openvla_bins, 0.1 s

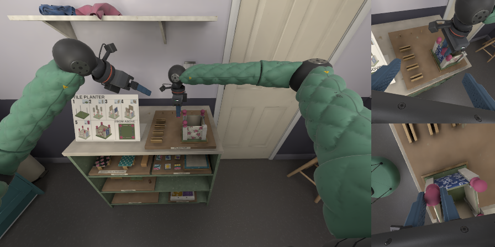R -39 -60 734, -1 79 61, 7 -61 79, 26. L -194 -137 524, 42 15 90, 84 31 -44, 110. Base. Camera 622, 0 -79 -61

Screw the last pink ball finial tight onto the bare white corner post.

136 126 126 128 108 112 0 128 128 128 128 128 128 255 128 128 128
